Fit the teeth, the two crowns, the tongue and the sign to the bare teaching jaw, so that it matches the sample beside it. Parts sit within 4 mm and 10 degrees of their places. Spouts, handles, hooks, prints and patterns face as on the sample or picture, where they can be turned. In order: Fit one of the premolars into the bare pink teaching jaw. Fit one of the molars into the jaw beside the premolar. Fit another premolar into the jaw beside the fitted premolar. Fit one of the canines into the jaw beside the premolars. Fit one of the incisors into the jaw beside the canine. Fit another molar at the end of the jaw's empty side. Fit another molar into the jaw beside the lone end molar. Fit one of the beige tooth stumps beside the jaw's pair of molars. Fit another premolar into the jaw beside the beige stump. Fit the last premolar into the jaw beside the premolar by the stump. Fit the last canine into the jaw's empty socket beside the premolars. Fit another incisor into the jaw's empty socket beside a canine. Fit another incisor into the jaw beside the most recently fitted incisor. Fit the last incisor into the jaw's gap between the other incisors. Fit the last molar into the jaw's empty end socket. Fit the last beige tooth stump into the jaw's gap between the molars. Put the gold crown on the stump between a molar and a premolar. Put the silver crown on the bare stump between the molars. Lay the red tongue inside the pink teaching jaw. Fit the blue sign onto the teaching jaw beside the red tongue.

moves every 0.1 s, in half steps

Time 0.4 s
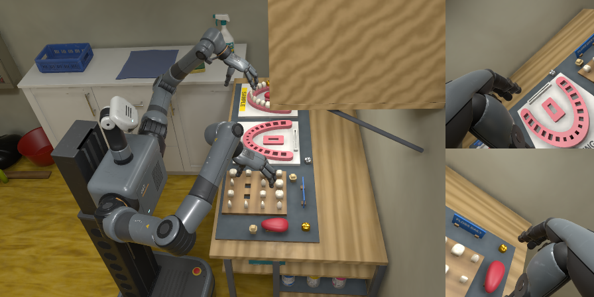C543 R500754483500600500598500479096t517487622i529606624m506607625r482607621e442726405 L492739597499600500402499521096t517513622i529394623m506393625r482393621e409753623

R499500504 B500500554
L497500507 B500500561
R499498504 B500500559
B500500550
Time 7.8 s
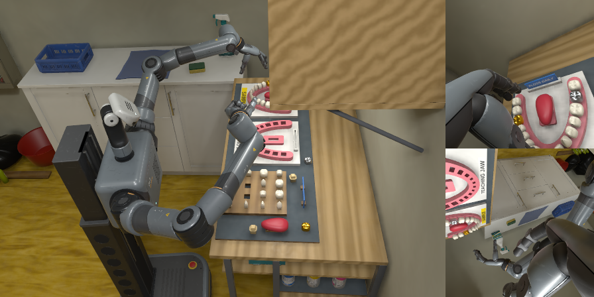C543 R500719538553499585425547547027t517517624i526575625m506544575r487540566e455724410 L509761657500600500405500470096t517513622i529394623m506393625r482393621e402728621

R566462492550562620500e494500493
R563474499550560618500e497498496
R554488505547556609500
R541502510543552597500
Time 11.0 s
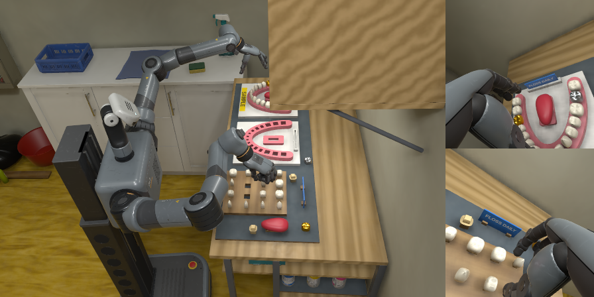C543 R508787504500600500594500467027t517517624i526575625m506544575r487540566e462725423 L509761657500600500405500470096t517513622i529394623m506393625r482393621e402728621

R494566501
R495546503500498500500
R498530500
R500514498
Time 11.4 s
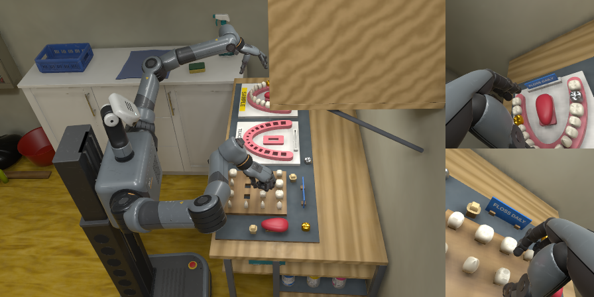C543 R507797504500600500595500468027t517517624i526575625m506544575r487540566e464729424 L509761657500600500405500470096t517513622i529394623m506393625r482393621e402728621

hold
hold
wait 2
R500516500t500503500i500497500
R498532500500502500500t500505500i500495500
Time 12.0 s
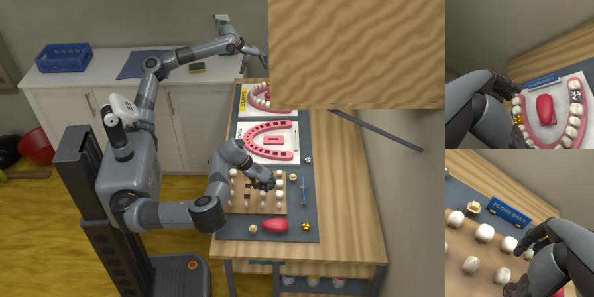C543 R507798504500600500595500468026t517517624i526575625m506544575r487540566e464730424 L509761657500600500405500470096t517513622i529394623m506393625r482393621e402728621

R498536500
R500530500t500504500i500495500
R500522500t500504500i500495500
R500510500t500504500i500495500
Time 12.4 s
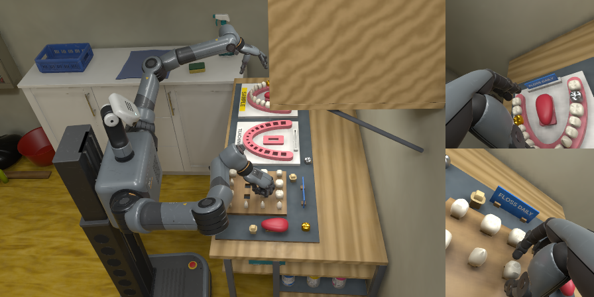C543 R507804504500600500594500467019t517522624i526570625m506544575r487540566e465733425 L509761657500600500405500470096t517513622i529394623m506393625r482393621e402728621

Rt500504500i500495500
Rt500504500i500495500
Rt500504500i500495500
Rt500501500i500499500
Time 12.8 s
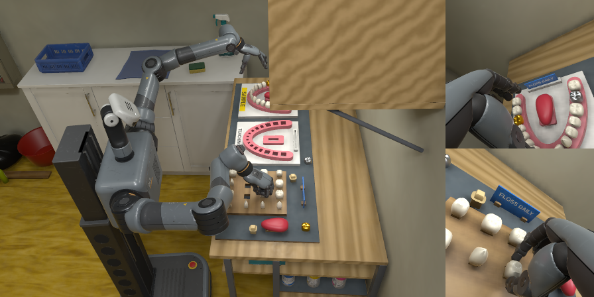C543 R507805505500600500594500467012t517526624i525564625m506544575r487540566e465734425 L509761657500600500405500470096t517513622i529394623m506393625r482393621e402728621

R500486500t500504499i500495498m500500499
R498468500t500509498i499491497m500500497r500500497e494478499
R500440508500496500500t501511497i499490496e490466502
R501420524500488500500i499491497m500500497r500500497e489462506
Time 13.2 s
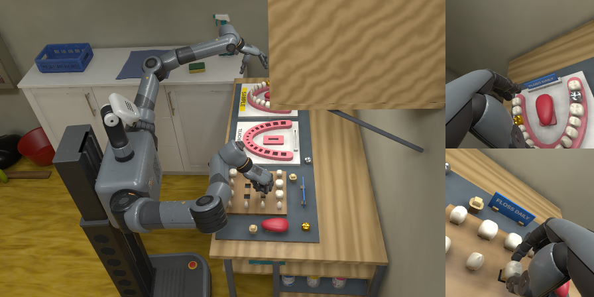C543 R507800505500600500595500467011t516527624i525563625m506544573r487540565e464729425 L510761657500600500405500470096t517513622i529394623m506393625r482393621e402728621

R503424563500468500500t502511497i499490497m500500497r500500497
R503442600500448500500m500500497r500500497
R505468620500438500500m500500497r500500497
R506490627500434500500e516510564
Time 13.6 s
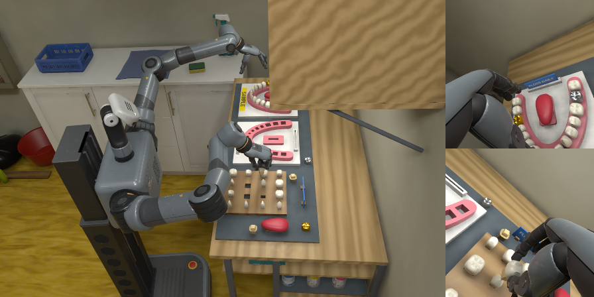C543 R507785524500600500600500502010t516528623i525563625m506544569r487540561e465726433 L509761657500600500405500470096t517513622i529394623m506393625r482393621e402728621

R507500629500432500500i499489497m500500497r500501497e513512571
R506500627502432500500
R505504622502436500500
R504512614502440500500t503510498m500500497r500501498
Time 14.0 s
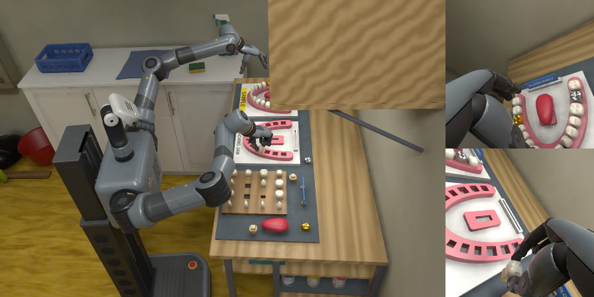C543 R508785552499600499587501550010t516528623i525563625m506544566r487541558e468731450 L509761657500600500405500470096t517513622i529394623m506393625r482393621e402728621

R504528587502454500500e503534561
R504540556504470499500e500526541
R501540526504486499500e502522518
R501530506502496498500 L501498496
